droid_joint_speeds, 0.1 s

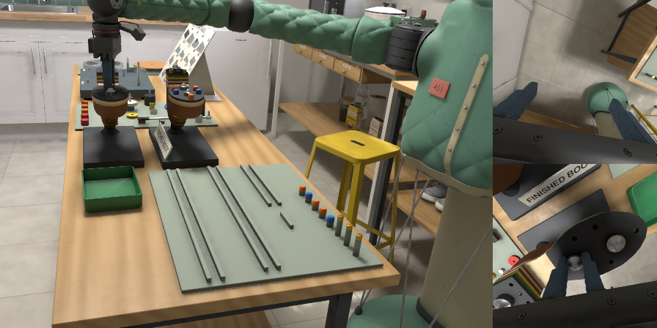R joints 97 53 -91 80 -87 95 -129, 891 -457 996, 0 0 -100, 41 91 0, 22. L joints 4 110 11 113 115 -95 26, 564 562 1157, 0 0 -100, 0 -100 0, 110. Torso joints 564. Base. Camera 1142 788 1306, -44 -81 -39, -89 45 7

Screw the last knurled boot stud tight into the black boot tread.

[0.09, 0.00, -0.15, 0.00, 0.07, -0.07, 2.05, 0.88, 0.00, 0.00, 0.00, 0.00, 0.00, 0.00, 0.00, 0.00, 0.002, 0.000, 0.000, 0.00]
